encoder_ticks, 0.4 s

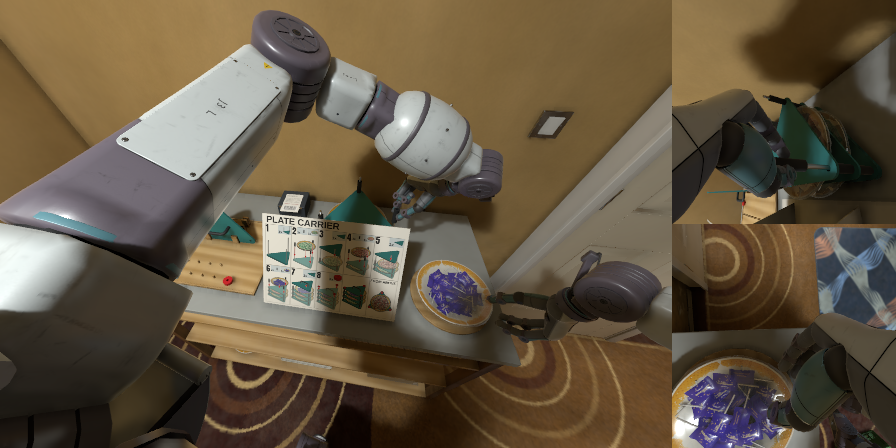R joints 74 72 -87 121 75 -69 162, 523 -287 113, 27 65 -71, -26 -66 -70, 48, tips 21 24 153, 30 92 155, 6 93 155. L joints 112 10 -120 89 76 -104 103, 674 43 233, -29 43 -86, -80 -60 -3, 3, tips 22 -41 153, 24 -73 155, 9 -55 79. Torso joints 557. Base. Head 22 46. Camera 119 30 708, 65 26 -72, 37 -93 0
2895,2870,1063,3428,2896,1262,3891,48,21,24,153,30,92,155,6,93,155,3320,2160,685,3064,2917,869,3221,3,22,-41,153,24,-73,155,9,-55,79,557,0,0,2048,2298,2568

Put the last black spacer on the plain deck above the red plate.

2894,2869,1062,3426,2896,1263,3891,48,22,24,154,30,92,155,6,93,155,3281,2148,663,3045,2897,895,3236,0,22,-51,151,26,-65,152,9,-55,79,557,0,0,2048,2298,2568
